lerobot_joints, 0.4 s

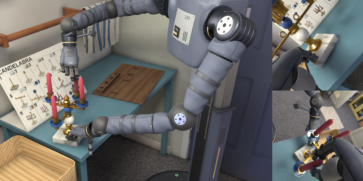R joints 57 59 -64 100 -91 69 141, 491 -260 274, -5 -19 -98, 28 94 -20, 14, tips 16 32 124, 24 62 125, 6 60 125, -10 40 67, -22 39 60. L joints 27 4 -49 58 54 -34 -50, 522 -76 32, 16 -13 -98, -36 91 -18, 96, tips 15 12 123, 21 -101 125, 4 -106 125, -13 -107 122, -28 -104 102. Torso joints 848. Base. Camera 735 935 882, -36 -79 -49, -91 40 3
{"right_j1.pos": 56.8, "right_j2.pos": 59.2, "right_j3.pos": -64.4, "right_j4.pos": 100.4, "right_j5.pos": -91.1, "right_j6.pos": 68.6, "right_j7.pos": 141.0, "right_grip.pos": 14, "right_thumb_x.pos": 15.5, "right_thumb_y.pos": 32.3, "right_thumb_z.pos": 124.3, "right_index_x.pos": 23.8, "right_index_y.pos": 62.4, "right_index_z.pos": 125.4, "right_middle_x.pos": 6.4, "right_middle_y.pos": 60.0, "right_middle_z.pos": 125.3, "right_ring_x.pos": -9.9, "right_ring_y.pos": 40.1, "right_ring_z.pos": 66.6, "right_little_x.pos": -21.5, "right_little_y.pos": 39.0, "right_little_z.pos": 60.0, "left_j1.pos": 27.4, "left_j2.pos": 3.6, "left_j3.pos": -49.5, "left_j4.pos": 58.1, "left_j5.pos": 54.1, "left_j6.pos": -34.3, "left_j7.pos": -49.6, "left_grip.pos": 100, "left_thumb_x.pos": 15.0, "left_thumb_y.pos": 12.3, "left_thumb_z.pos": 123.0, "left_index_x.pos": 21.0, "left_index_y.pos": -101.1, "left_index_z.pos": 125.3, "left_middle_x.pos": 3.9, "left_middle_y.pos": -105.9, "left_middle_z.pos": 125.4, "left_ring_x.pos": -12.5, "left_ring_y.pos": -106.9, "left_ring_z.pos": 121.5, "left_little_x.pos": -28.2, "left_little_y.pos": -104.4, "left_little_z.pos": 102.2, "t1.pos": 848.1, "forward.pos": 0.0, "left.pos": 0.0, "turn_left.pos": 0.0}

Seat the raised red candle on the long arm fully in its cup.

{"right_j1.pos": 54.0, "right_j2.pos": 61.7, "right_j3.pos": -62.5, "right_j4.pos": 100.1, "right_j5.pos": -86.3, "right_j6.pos": 64.9, "right_j7.pos": 136.1, "right_grip.pos": 0, "right_thumb_x.pos": 16.5, "right_thumb_y.pos": 46.8, "right_thumb_z.pos": 119.6, "right_index_x.pos": 22.0, "right_index_y.pos": 53.7, "right_index_z.pos": 123.5, "right_middle_x.pos": 5.4, "right_middle_y.pos": 51.7, "right_middle_z.pos": 122.3, "right_ring_x.pos": -9.9, "right_ring_y.pos": 40.1, "right_ring_z.pos": 63.6, "right_little_x.pos": -20.5, "right_little_y.pos": 38.9, "right_little_z.pos": 57.0, "left_j1.pos": 27.7, "left_j2.pos": 3.1, "left_j3.pos": -49.8, "left_j4.pos": 56.7, "left_j5.pos": 53.4, "left_j6.pos": -35.0, "left_j7.pos": -49.2, "left_grip.pos": 89, "left_thumb_x.pos": 15.0, "left_thumb_y.pos": 12.0, "left_thumb_z.pos": 123.1, "left_index_x.pos": 20.0, "left_index_y.pos": -91.1, "left_index_z.pos": 127.3, "left_middle_x.pos": 5.9, "left_middle_y.pos": -101.8, "left_middle_z.pos": 126.4, "left_ring_x.pos": -12.6, "left_ring_y.pos": -106.9, "left_ring_z.pos": 121.5, "left_little_x.pos": -28.2, "left_little_y.pos": -104.4, "left_little_z.pos": 102.2, "t1.pos": 847.8, "forward.pos": 0.0, "left.pos": 0.0, "turn_left.pos": 0.0}
